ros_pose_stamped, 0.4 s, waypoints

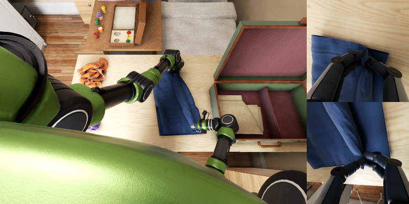R 337 -144 42, -3 21 -98, 26 -94 -22, 0, tips 0 12 138, 12 21 145, -12 21 145. L 674 124 35, 8 27 -96, 50 -85 -19, 0, tips 0 20 143, 12 6 143, -12 6 143. Base. Head 22 69. Camera 85 20 939, 33 13 -93, 37 -93 0
right_pose: {position: {x: 0.3371, y: -0.1441, z: 0.0422}, orientation: {x: -0.985, y: -0.131, z: 0.002, w: 0.109}}
right_gripper: {position: 0.0000}
right_thumb: {thumb_x: 0.0000, thumb_y: 0.0117, thumb_z: 0.1378}
right_index: {index_x: 0.0115, index_y: 0.0211, index_z: 0.1448}
right_middle: {middle_x: -0.0115, middle_y: 0.0213, middle_z: 0.1450}
left_pose: {position: {x: 0.6745, y: 0.1240, z: 0.0347}, orientation: {x: -0.958, y: -0.250, z: -0.073, w: 0.119}}
left_gripper: {position: 0.0000}
left_thumb: {thumb_x: 0.0000, thumb_y: 0.0199, thumb_z: 0.1425}
left_index: {index_x: 0.0115, index_y: 0.0059, index_z: 0.1434}
left_middle: {middle_x: -0.0115, middle_y: 0.0063, middle_z: 0.1431}
base: {forward: 0.0000, left: 0.0000, turn_left: 0.000}
head: {pan: 0.382, tilt: 1.201}

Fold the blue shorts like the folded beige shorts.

right_pose: {position: {x: 0.3382, y: -0.1473, z: 0.0316}, orientation: {x: -0.987, y: -0.135, z: 0.005, w: 0.091}}
right_thumb: {thumb_x: 0.0000, thumb_y: 0.0230, thumb_z: 0.1282}
right_index: {index_x: 0.0115, index_y: 0.0055, index_z: 0.1390}
right_middle: {middle_x: -0.0115, middle_y: 0.0054, middle_z: 0.1396}
left_pose: {position: {x: 0.6761, y: 0.1204, z: 0.0285}, orientation: {x: -0.962, y: -0.249, z: -0.058, w: 0.095}}
left_thumb: {thumb_x: 0.0000, thumb_y: -0.0001, thumb_z: 0.1343}
left_index: {index_x: 0.0115, index_y: 0.0206, index_z: 0.1338}
left_middle: {middle_x: -0.0115, middle_y: 0.0208, middle_z: 0.1340}
base: {forward: 0.0000, left: 0.0002, turn_left: 0.000}
head: {pan: 0.365, tilt: 1.195}
